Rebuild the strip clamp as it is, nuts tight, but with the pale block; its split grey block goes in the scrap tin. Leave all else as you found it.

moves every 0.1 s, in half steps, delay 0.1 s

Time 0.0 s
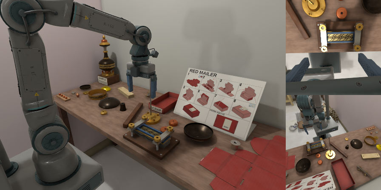C524 R497575423501600501579500438110e421497383

hold
B500500502
B500500508
B500500517
B500500528
B500500536
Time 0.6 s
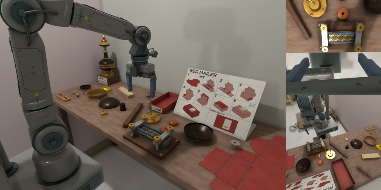C524 R497575424501600501579500439110e421497383

R499500502 B500500544
B500500551
B500500559
B500500565
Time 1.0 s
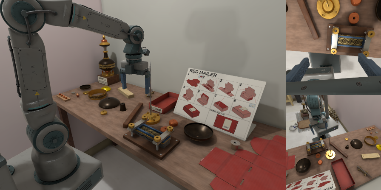C524 R489575435500600501586500449110e419497385

B500500571
B500500576
R498500499 B500500581
B500500585
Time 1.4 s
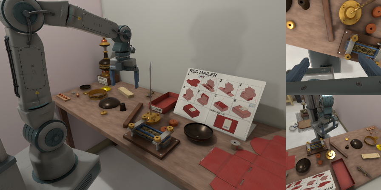C524 R477575448500600501593500464110e416497387

B500500588
R499500502 B500500590
B500500590
B500500591
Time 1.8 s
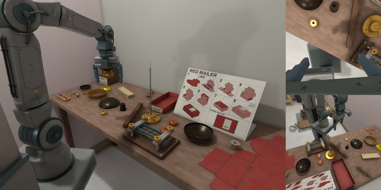C524 R454575464500600501600500490110e411497388

B500500590
B500500589
B500500586
B500500582
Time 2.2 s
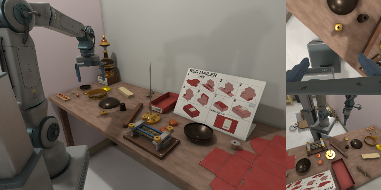C524 R428575472500600501599500515110e406497389

B500500578
B500500572
B500500567
R502500501 B500500560
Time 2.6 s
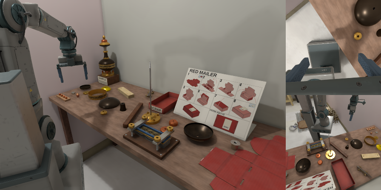C524 R405575475500600501593500536110e402497389

B500500553
B500500544
B500500536
R502500499 B500500528
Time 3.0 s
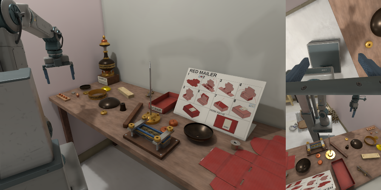C524 R389575473500600501586500550110e399497388

B500500520
B500500511
B503500503
B514500500
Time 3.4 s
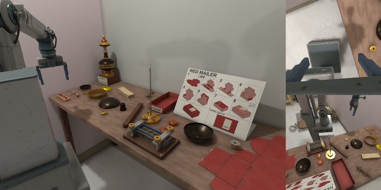C524 R383575472500600501583500555110e398497387

R499500502 B529500499
B544500500
B555500500
B562500500
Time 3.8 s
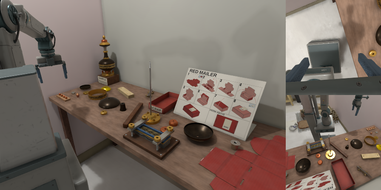C524 R379575478500600501583500556110e392497395

B564500500
B561500500
B554500500
B543500500
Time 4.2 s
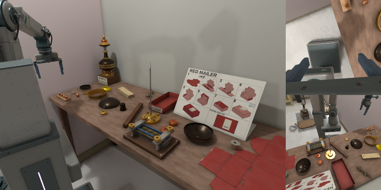C524 R365575499500600501583500556110e378497416

B529500501
B513500500
B503500496
B499500487
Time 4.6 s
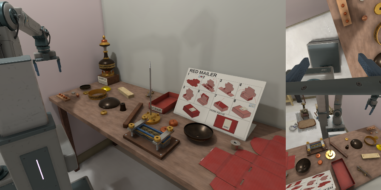C524 R356575512500600500583500556110e371497427

B499500474
R501500502 B500500461
B500500451
R502500501 B500500442
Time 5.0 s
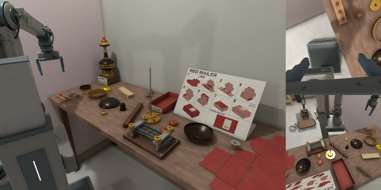C524 R363575513500600501586500551110e372497427

B500500435
B500500428
R502500501 B500500422
B500500417
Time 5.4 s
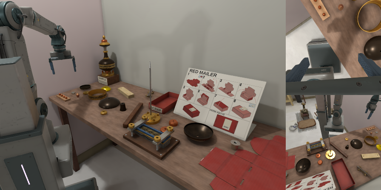C524 R381575514500600501594500535110e376497428

B500500414
B500500413
B500500413
B500500414
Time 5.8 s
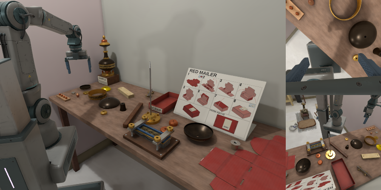C524 R406575511500600501599500512110e381497429

B500500418
B500500423
B500500430
B500500437
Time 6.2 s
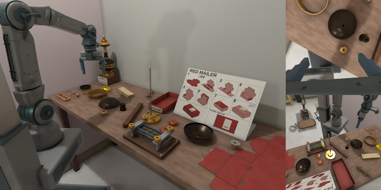C524 R429575502500600501599500489110e385497428

B500500447
R498500499 B500500457
B500500468
R498500501 B500500478
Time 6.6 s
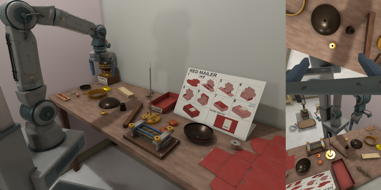C524 R443575494500600501596500474110e388497427

B500500489
hold
hold
R513500483500514500500 B500500500
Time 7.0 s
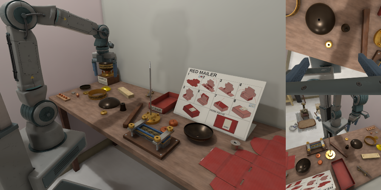C524 R446575491500600501595500470110e389497427

R529500463498530499500
R551500438498552499500
R564500421500566500500
R571500410500574500500
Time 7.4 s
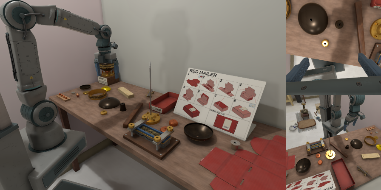C524 R451575485501600500588500452110e389497426

R574500409500574500500
R573502411498574499500
R573502411498576499500
R574502409500576500500
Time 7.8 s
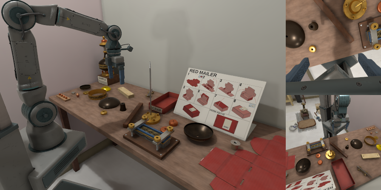C524 R467575467500600500553500415110e391497425

R574506409500576500500
R574508409500576500500
R573512411498574499500
R573516413498574499500
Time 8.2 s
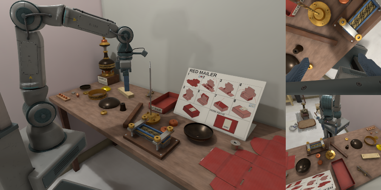C524 R482576449500600500501500400110e399498429

R570522414499574498500
R564532422499570498500
R552540434501562498500
R535542458500546500500
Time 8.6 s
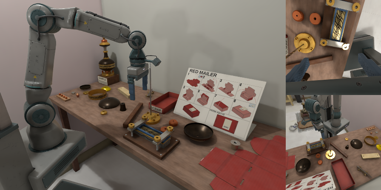C524 R496580432500600500452500412110e411501433

R517534478500530500500
R506520493498514499500
hold
hold
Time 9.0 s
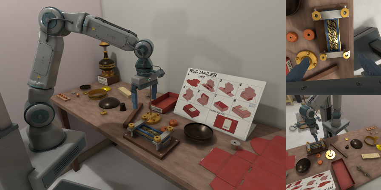C524 R501587426500600500432500427110e418503436

R498498501500500500500
hold
R500500500
R511500497500518500460
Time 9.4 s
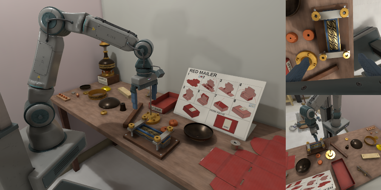C524 R501587426500600500432500427110e417503436

R530500490500550500460
R548502485500582500460
R560502480500604500471
R565506477498614499500
